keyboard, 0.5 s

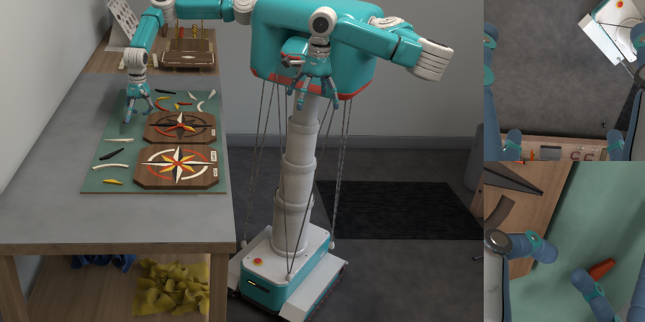R -338 743 1601, 2 100 -1, -95 2 31, 19, tips 0 -16 111, 95 0 110, 0 16 111, -94 0 111. L 225 501 1238, 0 100 0, -82 0 57, 126, tips 0 73 123, 73 0 123, 0 -73 123, -73 0 123. Base. Camera 793, 3 50 87, 100 -5 0

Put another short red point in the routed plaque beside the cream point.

R> a48 f18 w21 q9 j1
